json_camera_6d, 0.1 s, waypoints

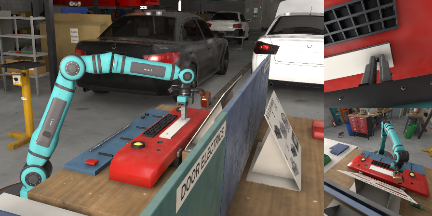R 115 47 1743, -2 96 28, 39 -25 89, 8. Camera 619, 2 -96 -28
{"arm": {"position": [0.115, 0.047, 1.743], "rotation": [-0.922, -0.129, 0.364, 0.386, -0.254, 0.887], "gripper": 0.008}}

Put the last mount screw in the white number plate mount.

{"arm": {"position": [0.116, 0.050, 1.744], "rotation": [-0.266, -0.278, 0.923, 0.964, -0.059, 0.260], "gripper": 0.000}}
